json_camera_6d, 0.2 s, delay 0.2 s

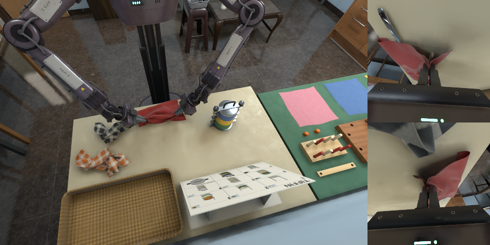R -221 -15 938, 57 19 80, -24 -89 38, 2. L -37 -54 963, -62 44 65, 23 89 -38, 3. Base. Camera 844, 1 -51 -86
{"right": {"position": [-0.221, -0.015, 0.938], "rotation": [-0.790, 0.405, 0.461, -0.237, -0.894, 0.379], "gripper": 0.002}, "left": {"position": [-0.037, -0.054, 0.963], "rotation": [0.748, 0.085, 0.658, 0.234, 0.894, -0.382], "gripper": 0.003}, "base": [0.000, 0.000, 0.000]}

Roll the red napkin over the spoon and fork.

{"right": {"position": [-0.211, -0.006, 0.943], "rotation": [-0.924, 0.268, 0.272, -0.223, -0.957, 0.184], "gripper": 0.000}, "left": {"position": [-0.031, -0.044, 0.966], "rotation": [0.859, -0.106, 0.502, 0.223, 0.958, -0.178], "gripper": 0.000}, "base": [0.000, 0.000, 0.000]}
